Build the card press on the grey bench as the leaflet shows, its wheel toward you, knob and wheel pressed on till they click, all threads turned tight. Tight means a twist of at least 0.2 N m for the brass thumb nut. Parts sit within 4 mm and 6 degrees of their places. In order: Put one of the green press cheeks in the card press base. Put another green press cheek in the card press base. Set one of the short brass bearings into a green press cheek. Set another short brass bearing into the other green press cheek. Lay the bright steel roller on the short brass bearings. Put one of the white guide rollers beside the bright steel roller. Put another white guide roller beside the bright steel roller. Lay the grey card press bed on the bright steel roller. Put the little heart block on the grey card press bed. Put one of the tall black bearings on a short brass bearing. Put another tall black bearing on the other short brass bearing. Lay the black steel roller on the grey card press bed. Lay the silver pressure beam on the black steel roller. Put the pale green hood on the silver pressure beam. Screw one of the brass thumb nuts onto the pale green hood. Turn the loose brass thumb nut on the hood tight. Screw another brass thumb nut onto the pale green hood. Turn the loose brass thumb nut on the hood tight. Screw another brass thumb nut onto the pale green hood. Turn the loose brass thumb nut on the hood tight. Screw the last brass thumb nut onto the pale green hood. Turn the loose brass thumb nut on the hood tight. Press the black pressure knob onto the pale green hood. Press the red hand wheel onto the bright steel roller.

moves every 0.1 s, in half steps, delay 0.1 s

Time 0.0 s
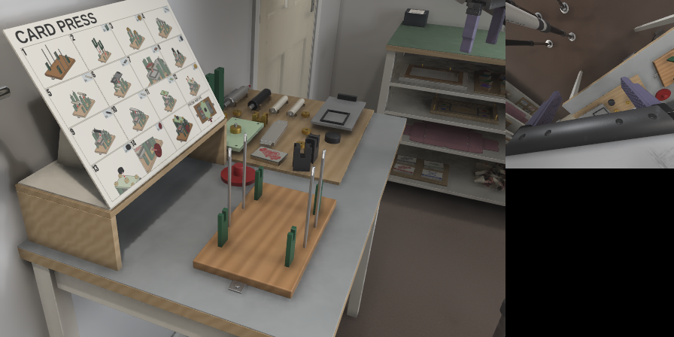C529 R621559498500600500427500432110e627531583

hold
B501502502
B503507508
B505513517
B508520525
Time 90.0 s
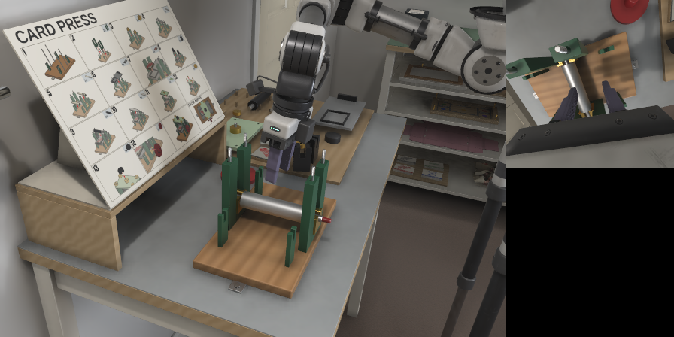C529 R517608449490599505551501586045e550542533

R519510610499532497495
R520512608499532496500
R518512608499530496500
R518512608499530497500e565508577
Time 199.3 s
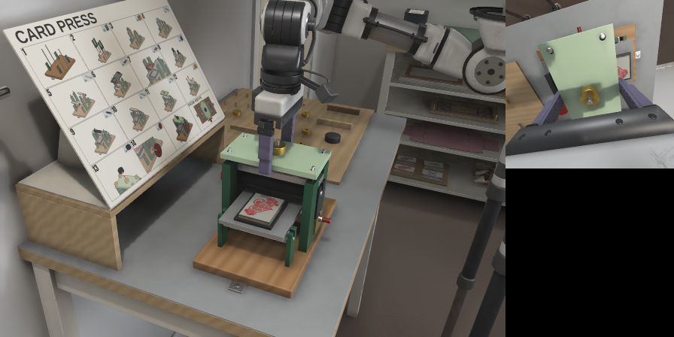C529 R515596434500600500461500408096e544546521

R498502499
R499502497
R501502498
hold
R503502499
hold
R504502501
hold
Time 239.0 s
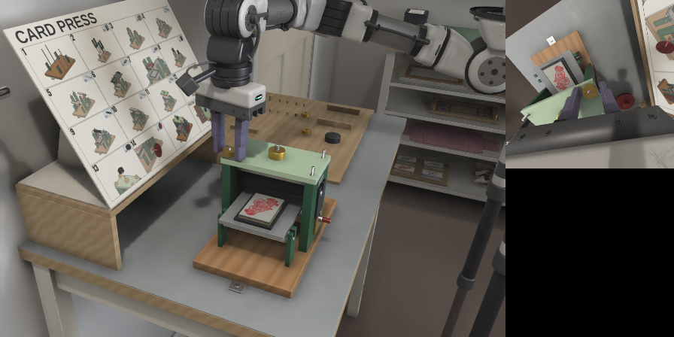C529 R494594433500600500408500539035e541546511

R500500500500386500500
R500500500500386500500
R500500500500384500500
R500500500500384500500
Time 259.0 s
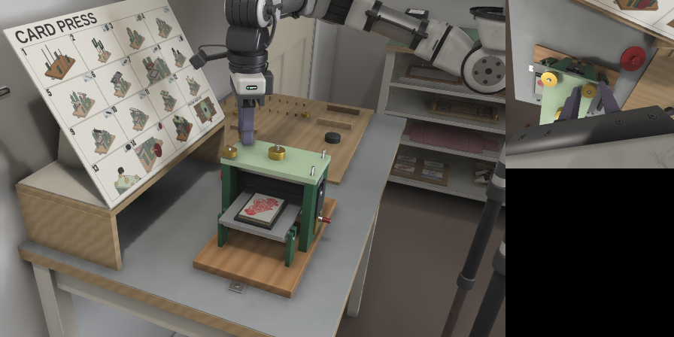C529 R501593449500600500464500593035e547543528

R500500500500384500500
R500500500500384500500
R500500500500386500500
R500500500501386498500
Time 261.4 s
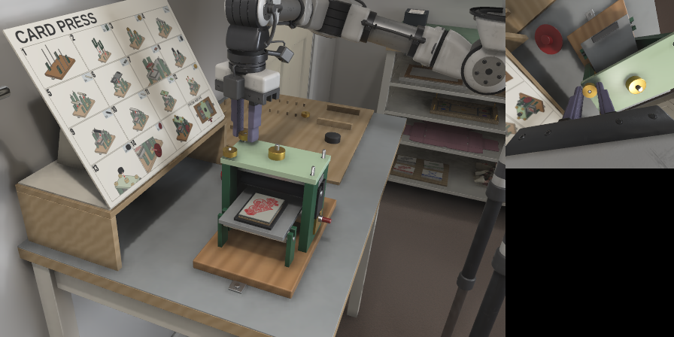C529 R501593449501600500578499437025e545550527

hold
R499500502500508500500
R499500502502548501500
R499500502502590501500
R499500502500612500500
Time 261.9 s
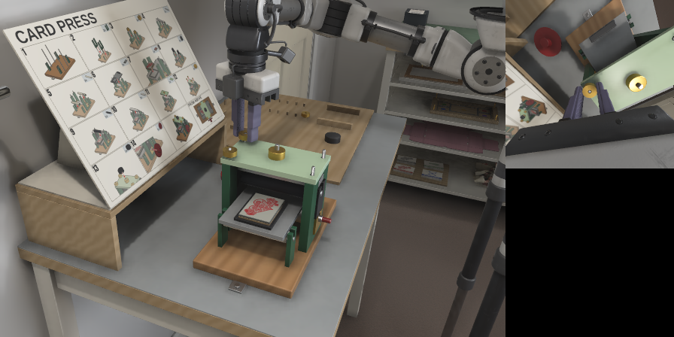C529 R501593449501600500562500422025e545549527

R499500502502616501500
R499500502502618501500
R499500502502618501500
R499500502502618501500
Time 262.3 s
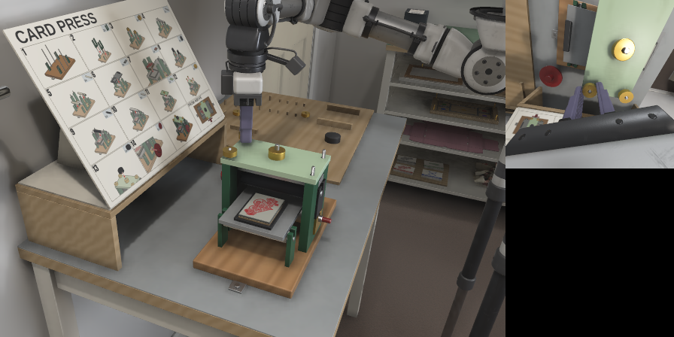C529 R501593449501600500484500401025e546545528

R499500502502616501500
R499500502502616501500
R499500502502618501500
R499500502502618501500
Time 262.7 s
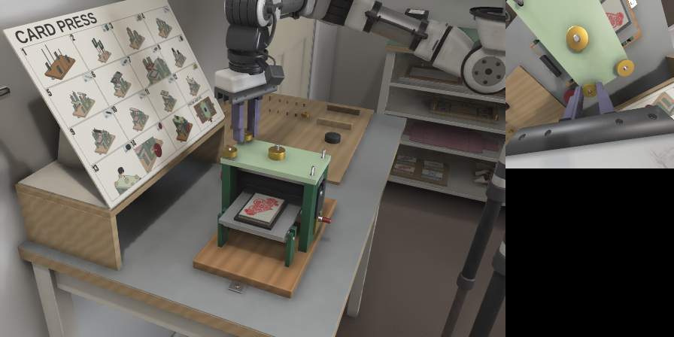C529 R501593449501600500416500445025e547541528

R499500502502618501500
R499500502502618501500
R499500502502618501500
R499500502502616501500e503492499
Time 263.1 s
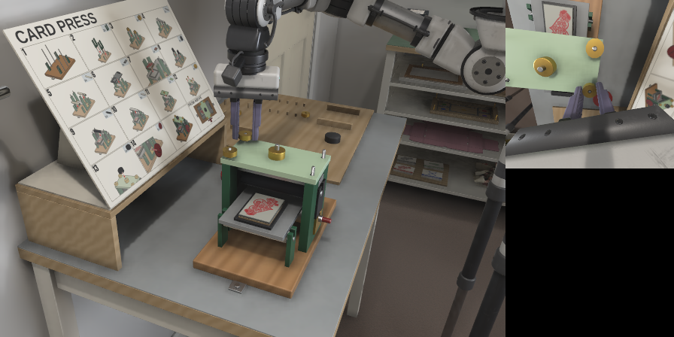C529 R501593449500600500404501526025e549536527

R499500502500616500500e497504501
R499500502500616500500
R499500502502616501500e501496498
R499500502502616501500e498506499
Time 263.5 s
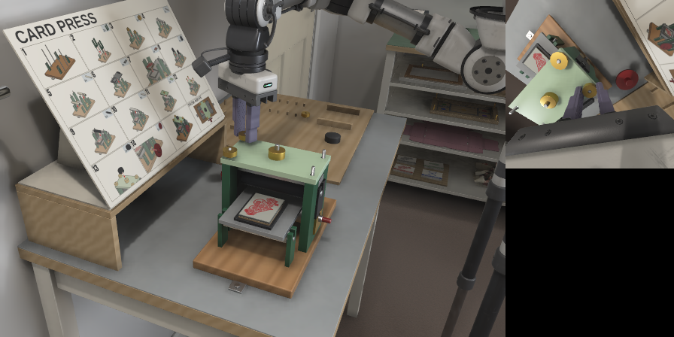C529 R501593449500600500455500589025e549536527

R499500502500616500500
R499500502500616500500e501496498
R499500502502616501500e500500500
R499500502502616501500
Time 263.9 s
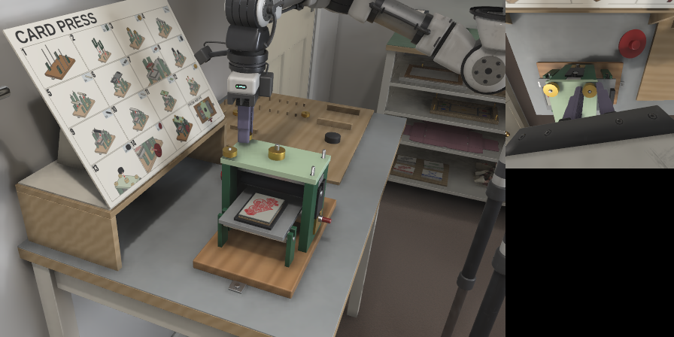C529 R501593449501600500536500593025e549536527

R499500502500616500500e501496498
R499500502500616500500e498504499
R499500502502616501500
R499500502502616501500
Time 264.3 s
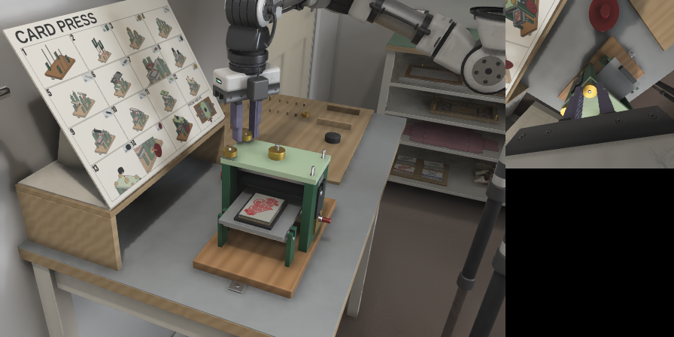C529 R501593449500600500593500536025e549535527

R499500502500610500510
R499500502500572500500
R499500502500530500500
hold
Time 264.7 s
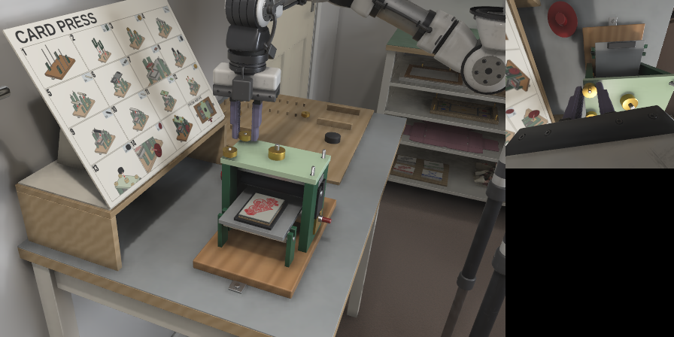C529 R501593449500600500596500474025e550531526

hold
hold
hold
hold
hold
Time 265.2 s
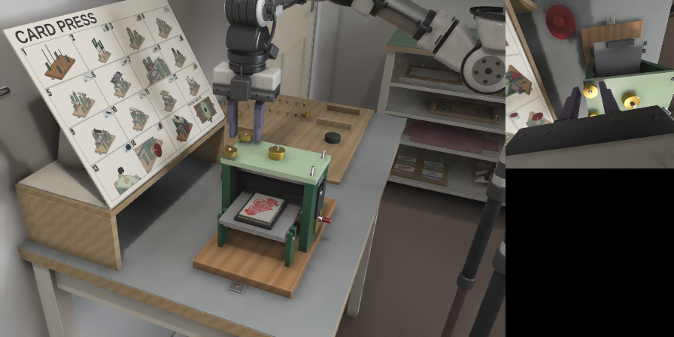C529 R501593450500600500596500473035e551531526

R501500498501454498500
R500500500500408500500
R500500500500386500500e489534507
R500500500500384500500
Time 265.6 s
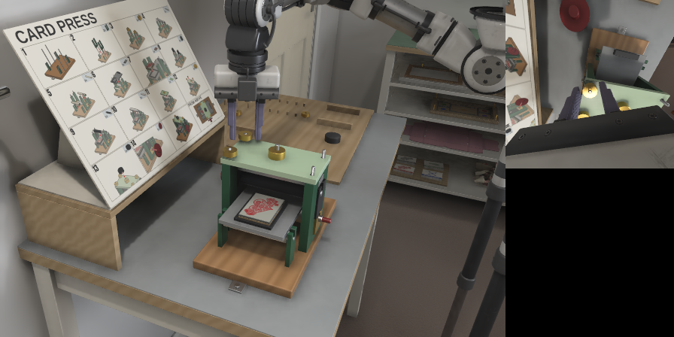C529 R501593450501600500597499525035e549535527

R499500497500384500500
R500500500500384500500
R500500500500384500500
R500500500500384500500
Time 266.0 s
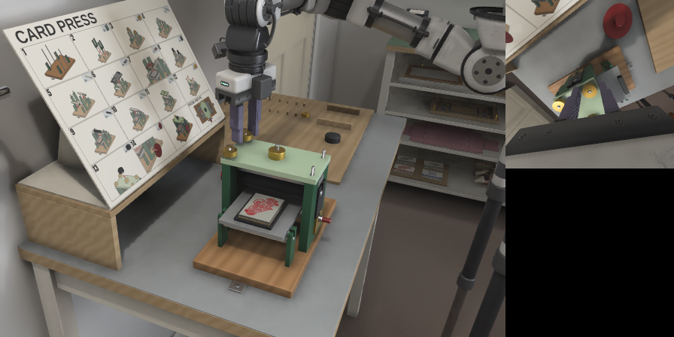C529 R501593449501600500546499589035e547540527

R500500500500384500500
R500502500500384500500
R500500500500384500500
R500500500500384500500
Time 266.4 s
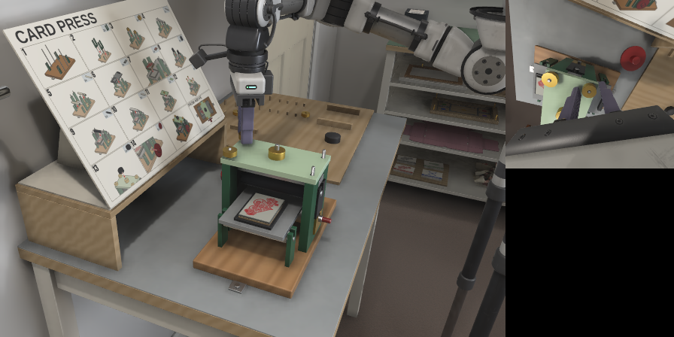C529 R501593449501600501465500594035e546544528

R500500500498384499500
R500500500500384500500
R500500500500386500500
R501500498500386500500
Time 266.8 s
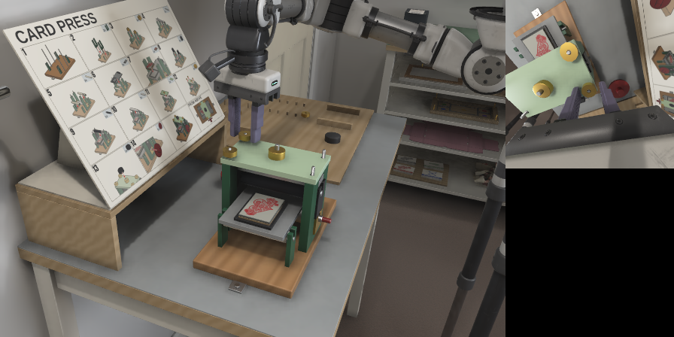C529 R501593449500600500407500537035e546548528

R500500500501384498500
R500502500501384498500
R500500500500384500500e500498500
R500500500500384500500e503490503
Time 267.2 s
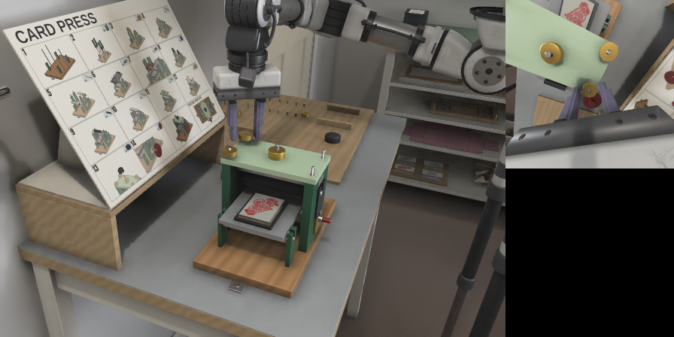C529 R501593449501600500410501456035e545549527

R499498502500384500500
R500500500498384499500
R500502500498384499500
R500500500500384500500e501494498
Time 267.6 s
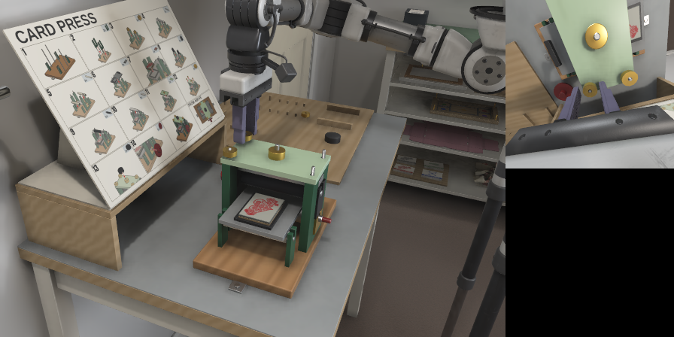C529 R501593449500600500473500404035e545550528

R500500500500386500500e503484499
R500498500500386500500
R500500500500384500500
R500502500500390500500
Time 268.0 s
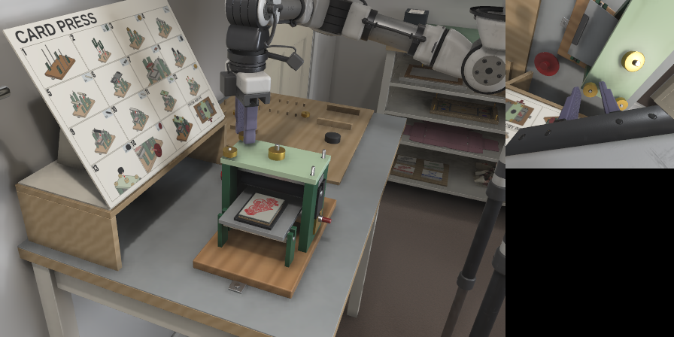C529 R501593449501600500553500415035e545550528

R500500500500430500500
hold
hold
R500500500502500501477
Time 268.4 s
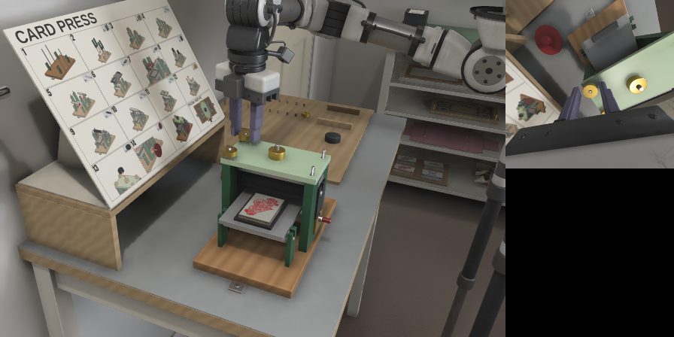C529 R501593449501600500577499436035e545551528

hold
R500500500500500500500
hold
hold
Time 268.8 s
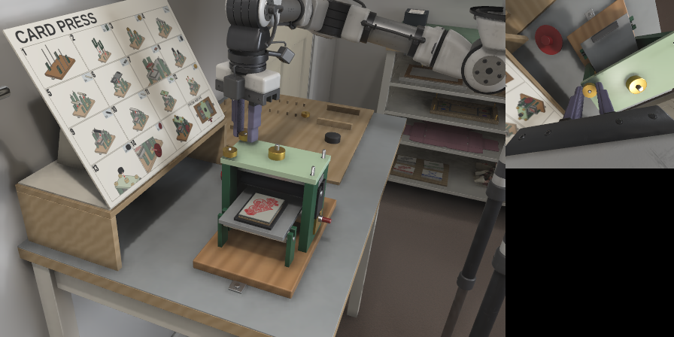C529 R501593449500600500577500436023e545550527

hold
R499500502500508500500
R499500502500546500500
R499502502500590500500
R499502502500612500500
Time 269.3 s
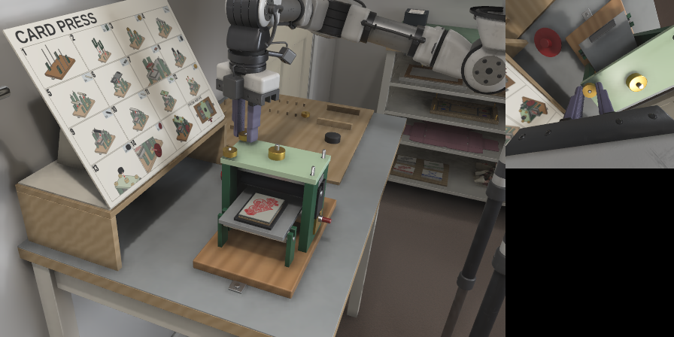C529 R501593449500600500561500421023e545549528

R497502501500616500500
R499502502500618500500
R499502502500618500500
R499502502500618500500
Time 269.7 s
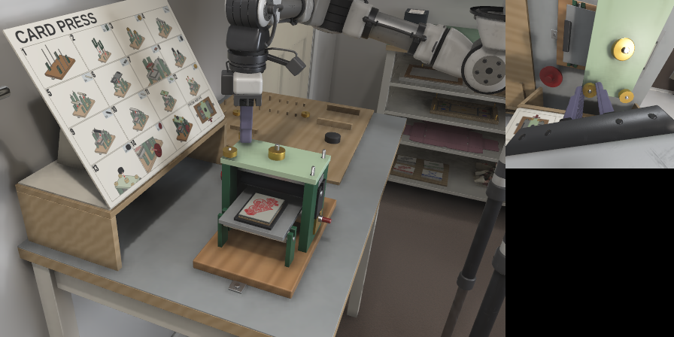C529 R501593449501600500483500402023e546546528

R499502502500616500500
R499502502502616501500
R499502502502618501500
R499502502502618501500
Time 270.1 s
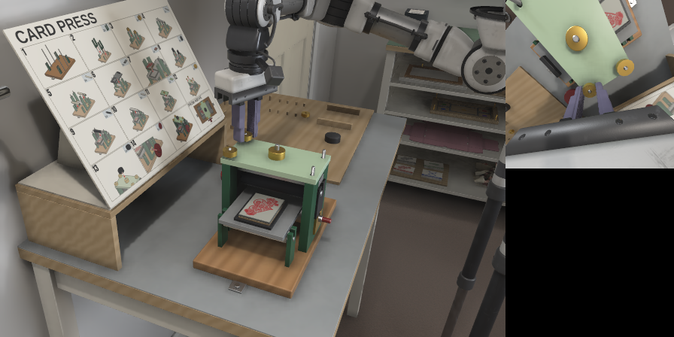C529 R501593449501600500416501446023e547542528

R499502502502618501500
R499502502502618501500
R499502502502616501500
R499502502502616501500
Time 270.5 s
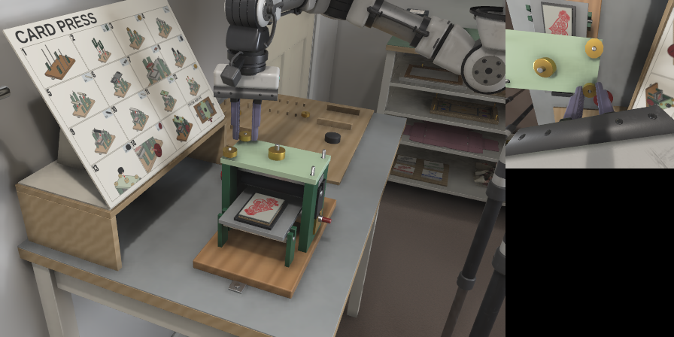C529 R501593449501600500404501528023e548537527

R499502502502616501500e505484498
R499502502502616501500e500502500
R499502502502616501500
R499502502502616501500e503494499
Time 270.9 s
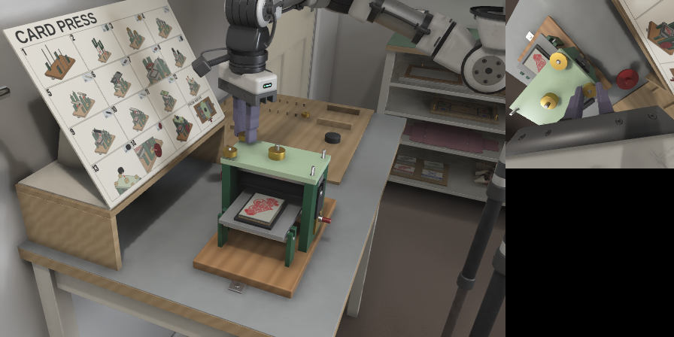C529 R501593449500600500456500590023e549536527

R499502502502616501500e498504499
R499502502502616501500
R499502502502616501500e498502499
R499502502501616498500e498504499
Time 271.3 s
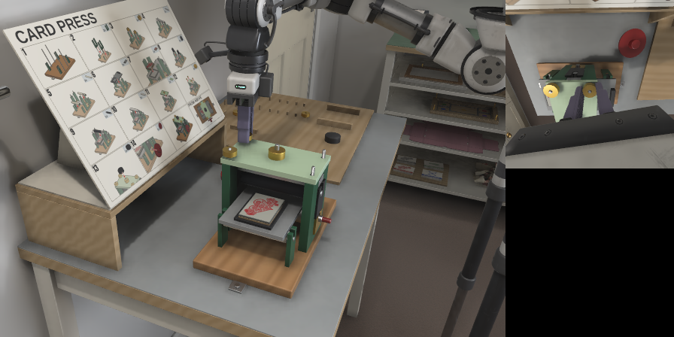C529 R501593449500600500538500593023e549535527

R499502502501616498500e501496498
R499502502502616501500e501498498
R500502500502616501500e498506499
R500502500502616501500
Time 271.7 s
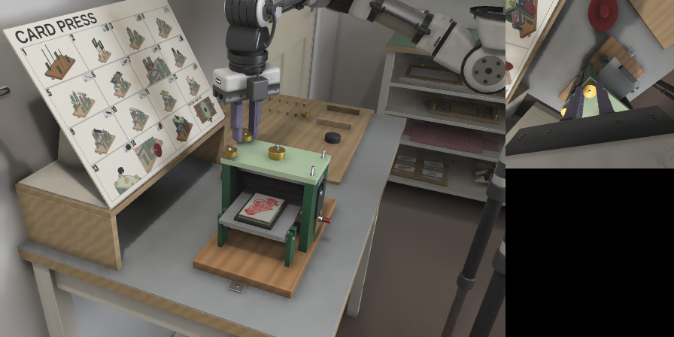C529 R501593449500600500594500534023e549536527

R500502500500608500512
R499502502500570500500
R499502502500530500500
hold
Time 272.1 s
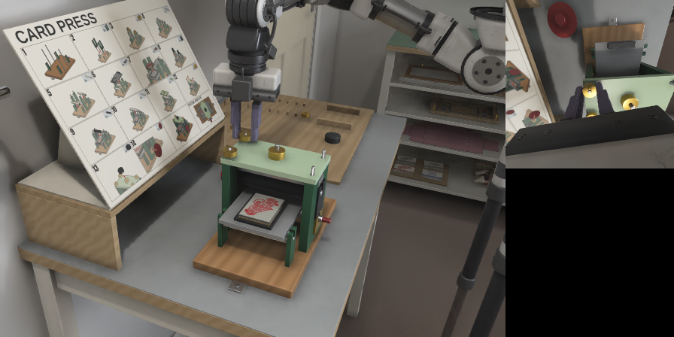C529 R501593449500600500596500473023e550533527

R500500500
hold
hold
hold
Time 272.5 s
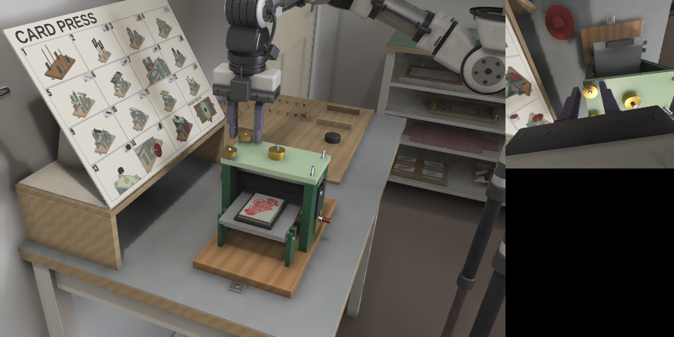C529 R501593449500600500596500472035e550533527

hold
R500500500500454500500
R500500500500408500500
R500500500501386498500
R498500499500384500500
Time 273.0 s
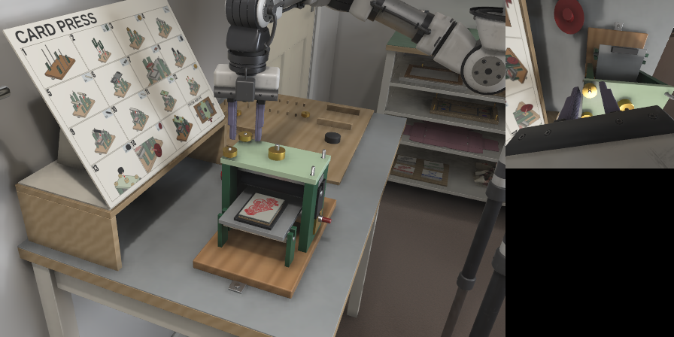C529 R501593449501600500599499513035e549536527

R500500500500384500500
R500500500500384500500
R500500500500384500500e491528501
R500500500500384500500
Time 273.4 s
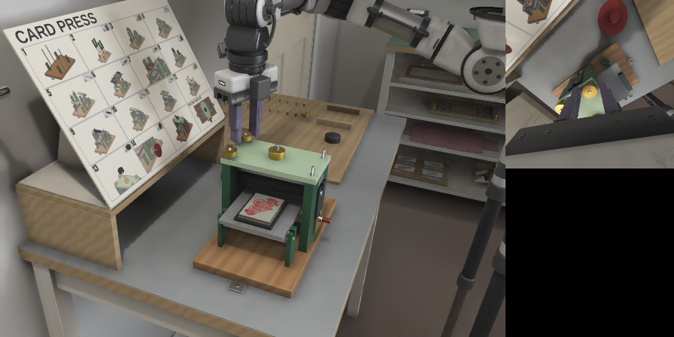C529 R501593449501600500556499583035e547541528

R500502500500384500500
R500500500500384500500
R500500500500384500500
R500500500500384500500
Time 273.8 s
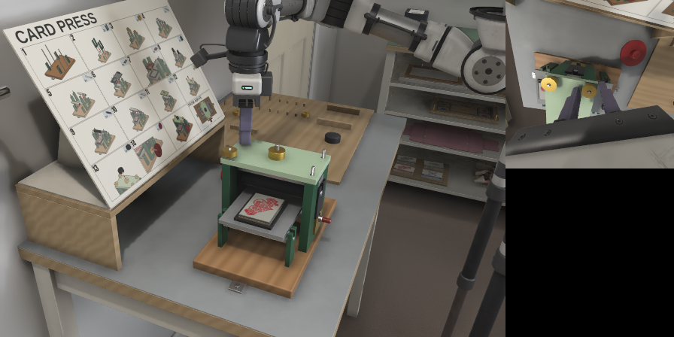C529 R501593450501600500476500597035e546545528

R501502498500384500500
R500500500500384500500
R500500500500384500500
R500500500501386498500
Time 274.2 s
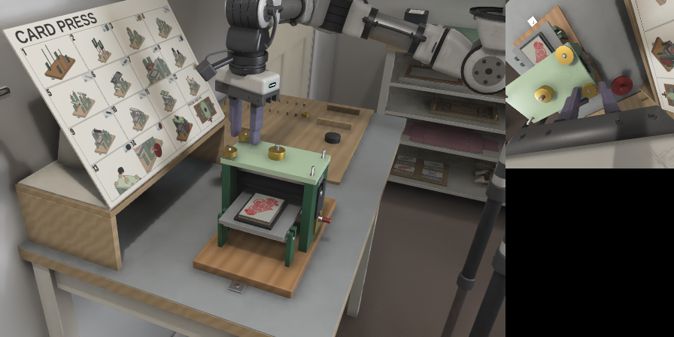C529 R501593449500600500412500547035e545548528

R500500500501386498500
R500500500498384499500e500496500
R500500500498384499500
R500500500500384500500
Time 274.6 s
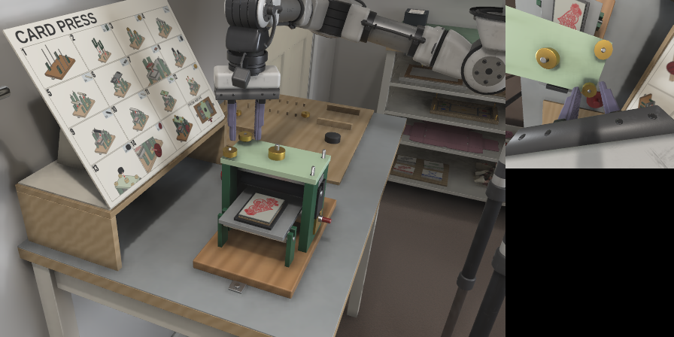C529 R501593449501600500406501466035e545549528

R500500500500384500500
R500500500500384500500
R500500500500384500500e502492501
R500500500500384500500e503482499
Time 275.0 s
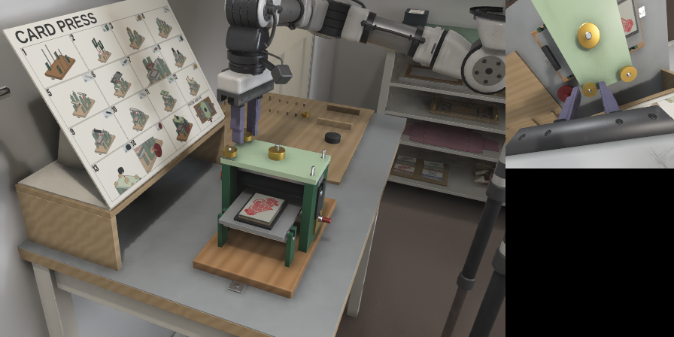C529 R501593449500600500462500407035e545550528

R500500500500384500500
R500500500501384498500
R500500500501386498500
R500500500500392500500
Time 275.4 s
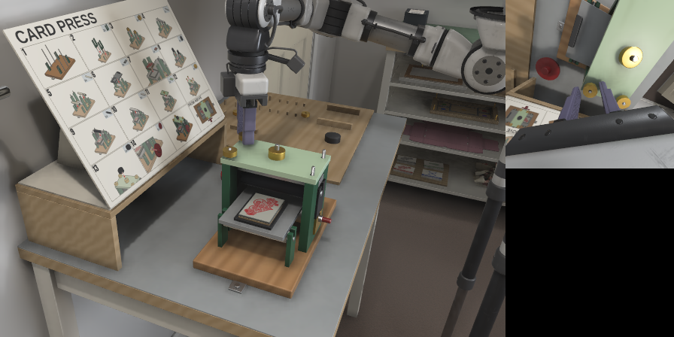C529 R501593449501600500543500410035e545550527

R500500500500430500500
hold
R500500500500496500500
R500500500500500500477
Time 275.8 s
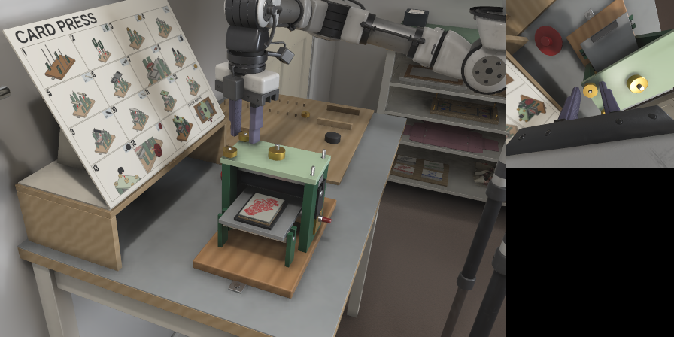C529 R501593449501600500576500435035e545551527

hold
hold
hold
hold
